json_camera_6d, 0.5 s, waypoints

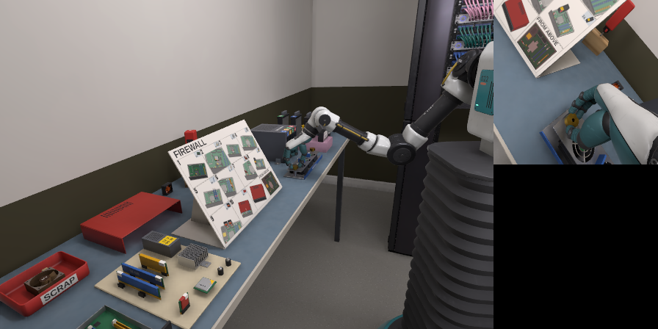R 203 2 1204, 6 94 34, -100 4 6, 18, tips 15 31 123, 24 65 125, 6 64 125, -10 40 59, -21 40 53. Base. Camera 479, -6 -94 -34
{"arm": {"position": [0.203, 0.002, 1.204], "rotation": [-0.044, 0.341, -0.939, -0.997, 0.041, 0.062], "gripper": 0.018, "thumb": [0.015, 0.031, 0.123], "index": [0.024, 0.065, 0.125], "middle": [0.006, 0.064, 0.125], "ring": [-0.010, 0.040, 0.059], "little": [-0.021, 0.040, 0.053]}, "base": [0.000, 0.000, 0.000]}

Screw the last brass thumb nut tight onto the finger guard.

{"arm": {"position": [0.202, 0.002, 1.204], "rotation": [-0.923, 0.182, -0.339, -0.380, -0.292, 0.878], "gripper": 0.003, "thumb": [0.017, 0.048, 0.117], "index": [0.022, 0.054, 0.122], "middle": [0.006, 0.053, 0.121], "ring": [-0.010, 0.042, 0.057], "little": [-0.021, 0.041, 0.051]}, "base": [0.000, 0.000, 0.000]}
